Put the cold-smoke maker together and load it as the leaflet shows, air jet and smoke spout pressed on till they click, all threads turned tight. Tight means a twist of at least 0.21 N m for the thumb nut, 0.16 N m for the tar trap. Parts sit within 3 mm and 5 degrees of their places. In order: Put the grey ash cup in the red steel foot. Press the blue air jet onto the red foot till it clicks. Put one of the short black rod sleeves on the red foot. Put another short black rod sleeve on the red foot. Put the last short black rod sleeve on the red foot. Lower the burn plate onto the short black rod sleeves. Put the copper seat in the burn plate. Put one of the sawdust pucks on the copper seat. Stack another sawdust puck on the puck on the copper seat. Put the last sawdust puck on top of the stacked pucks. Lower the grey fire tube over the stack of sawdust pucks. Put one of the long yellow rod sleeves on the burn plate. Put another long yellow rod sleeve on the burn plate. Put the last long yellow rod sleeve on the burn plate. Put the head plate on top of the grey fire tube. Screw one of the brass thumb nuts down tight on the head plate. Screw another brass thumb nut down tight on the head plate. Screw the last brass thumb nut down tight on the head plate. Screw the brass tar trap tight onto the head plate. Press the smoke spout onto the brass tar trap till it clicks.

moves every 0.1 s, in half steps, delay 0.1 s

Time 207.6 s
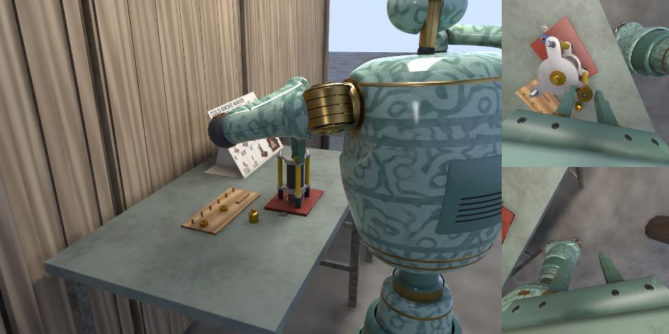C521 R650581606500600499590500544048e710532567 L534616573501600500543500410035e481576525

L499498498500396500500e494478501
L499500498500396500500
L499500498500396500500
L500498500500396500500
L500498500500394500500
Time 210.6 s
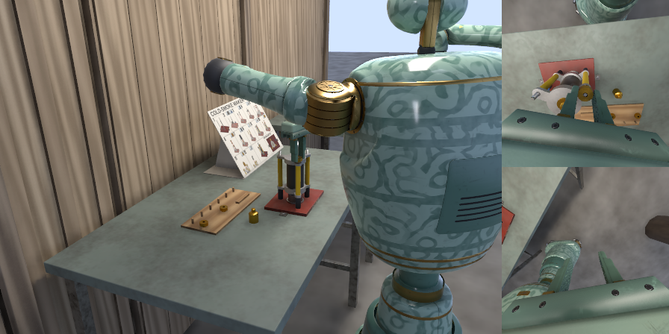C521 R650581607500600499590500544048e710532567 L534616573501600500431501428025e480541529

hold
hold
hold
L498500496500546500500
L498500496500590500500
L498500496500602500500
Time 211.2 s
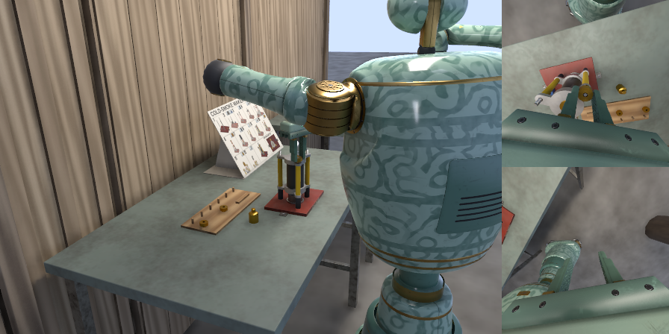C521 R650581607500600499590500544048e710532567 L534616573501600500416501446025e480542528

L498500496500606500500
L498500496500606500500
L498500496500606500500
L498500496500608500500
L498500496500606500500
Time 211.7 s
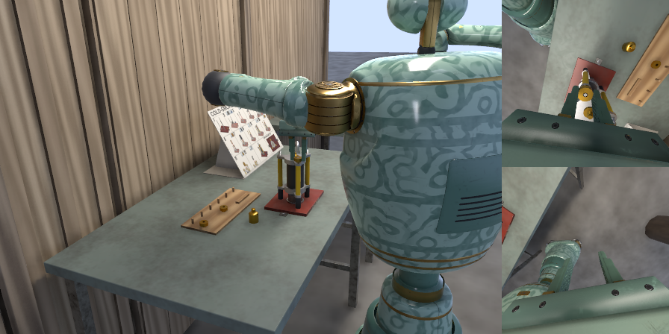C521 R650581607500600499590500544048e710532567 L534616573500600500409500541025e479548528

L498500496500606500500
L498500496500606500500
L498500496500606500500
L499500498500606500500
L499500498499606498500
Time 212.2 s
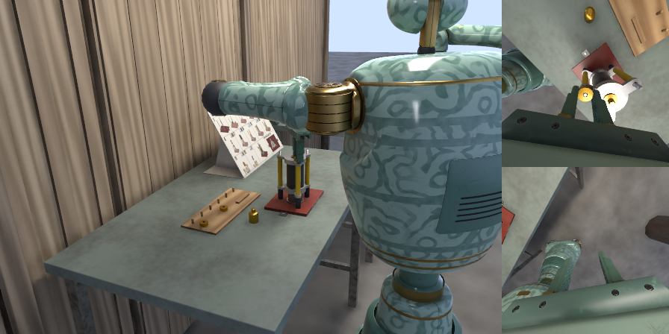C521 R650581606500600499590500544048e710532567 L534616573500600501495499600025e478556527

L499500498499606498500
L499500498502606499500
L499500498502604499500
L499500498500604500500
L499500498500606500500e501532497
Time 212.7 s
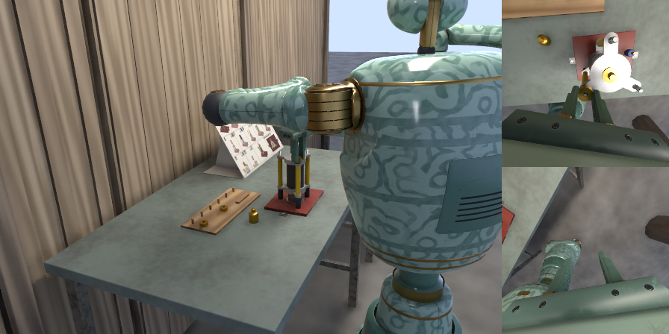C521 R650581606500600499590500544048e710532567 L534616573500600501576499565025e478561527

L499500498500604500500
L499500498500602500500
L499500498500602500500
L499498498500604500500
L499498498499604498500
